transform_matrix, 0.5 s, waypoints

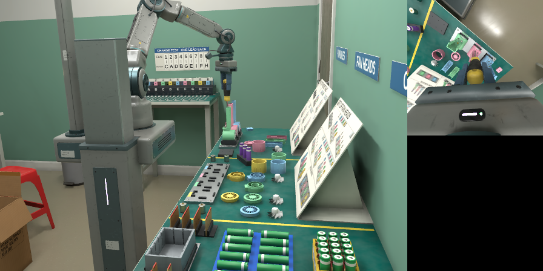R 488 -290 1058, -1 1 -100, 74 67 0, 31. Base. Camera -1285 -548 1285, 95 20 -24, 20 -98 -4
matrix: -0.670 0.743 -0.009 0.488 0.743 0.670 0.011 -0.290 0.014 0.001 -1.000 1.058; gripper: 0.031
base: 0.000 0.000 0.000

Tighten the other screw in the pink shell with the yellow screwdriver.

matrix: -0.977 -0.215 -0.008 0.487 -0.215 0.977 -0.001 -0.294 0.008 0.000 -1.000 1.062; gripper: 0.000
